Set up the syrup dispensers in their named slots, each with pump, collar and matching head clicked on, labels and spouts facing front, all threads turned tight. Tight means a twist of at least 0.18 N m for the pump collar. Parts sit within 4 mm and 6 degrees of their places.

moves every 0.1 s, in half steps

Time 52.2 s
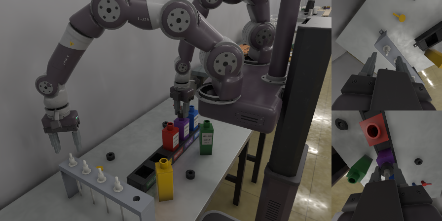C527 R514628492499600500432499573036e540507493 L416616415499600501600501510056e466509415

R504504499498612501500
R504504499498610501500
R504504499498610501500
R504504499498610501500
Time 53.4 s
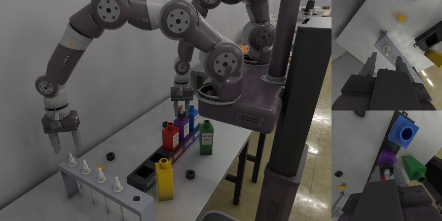C527 R514629492500600500600500493036e539506493 L415616415499600501600501510056e466509415

R503504501498610504500
R503504501499610503500
R503504501498610501500
R503504501498604501500
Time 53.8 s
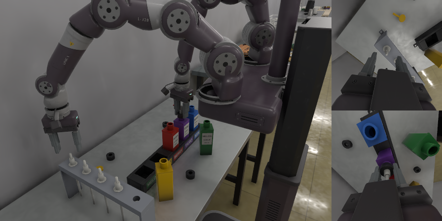C527 R514629492499600499565500424036e538506493 L416616415499600501600501510056e466509415

R504504499499566503500
R504504499501526502500
hold
hold
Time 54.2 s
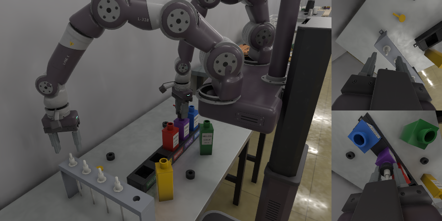C527 R514629492498600500548501412036e538506493 L416615415499600501600501510056e466509415

R503504501500500500513
hold
hold
hold
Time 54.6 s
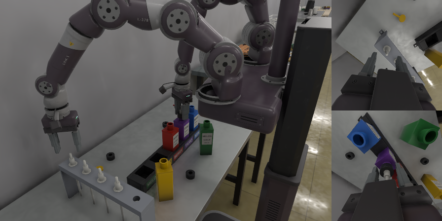C527 R514630492499600500548500412049e538507493 L415616415499600501600501510056e466509415

R503498501500492500500
R503498501500454500500
R503498501501414502500
R503498501501392502500
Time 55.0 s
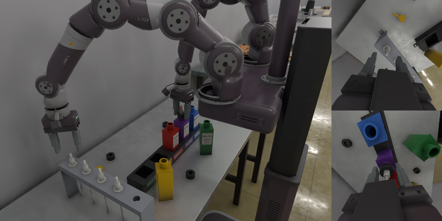C527 R514629492498600500580501440049e538507493 L415616415499600501600501510056e466509415

R503498501501388502500
R503498501500388500500
R503498501500390500500
R503498501503390501500
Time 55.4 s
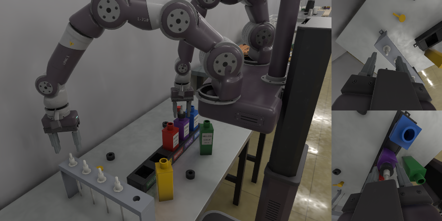C527 R514629492499600499600501507049e538506493 L415616415499600501600501510056e466509415

R503498501503390501500
R503498501500388500500
R503500501500388500500
R503500501501388502500
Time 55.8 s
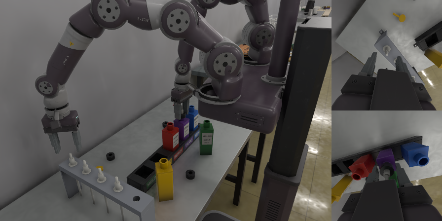C527 R514629492498600499555501584049e538506493 L415616415499600501600501510056e466509415

R503498501503388501500
R503498501503388501500
R503498501500388500500
R503498501500388500500
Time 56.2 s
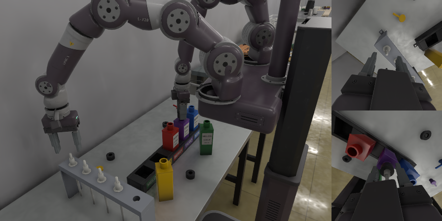C527 R514629492498600499486500599049e538506493 L416616415499600501600501510056e466509415

R503498501503390501500
R503498501503388501500
R503498501501388502500
R503498501500388500500
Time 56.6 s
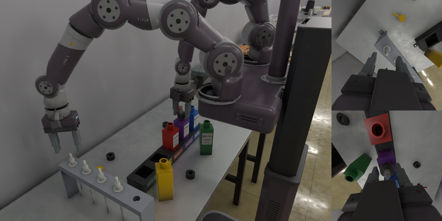C527 R514629492498600499413499549049e538506493 L415616415499600501600501510056e466509415

R504500502501388502500
R503500501501388502500
R503498501503396501500
R503498501502434499500
